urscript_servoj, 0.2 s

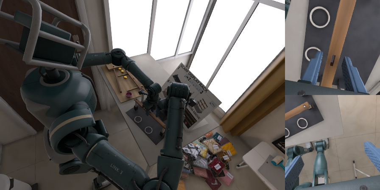R joints 107 66 -83 114 106 -109 50, 379 -300 328, -1 -2 -100, 1 -100 2, 110. L joints 89 -4 -101 72 -87 79 -2, 448 -95 119, -1 0 -100, 98 22 -1, 36. Torso joints 399. Base. Camera 100 -507 869, 37 56 -74, 87 -48 8
servoj([1.8689, 1.1528, -1.4432, 1.9884, 1.8488, -1.9013, 0.8770]) # right
rq_move(0) # right
servoj([1.5501, -0.0742, -1.7668, 1.2487, -1.5203, 1.3781, -0.0305]) # left
rq_move(171) # left
set_torso([0.399])
set_base([0.000, 0.000, 0.0000])

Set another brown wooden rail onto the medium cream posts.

servoj([1.5818, -0.0635, -1.7438, 1.2655, -1.4997, 1.4064, -0.0277]) # left
